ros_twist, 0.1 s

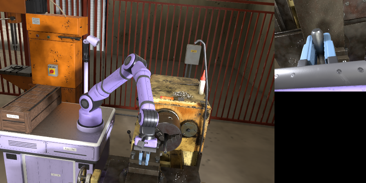R 643 -670 1161, 0 -34 -94, -100 0 0, 17. Camera 653 -1535 1810, -7 93 -35, 99 10 8

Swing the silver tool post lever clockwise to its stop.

twist: {linear: {x: -0.031, y: 0.009, z: -0.002}, angular: {x: 0.03, y: -0.06, z: -0.23}}
gripper: {position: 0.011}
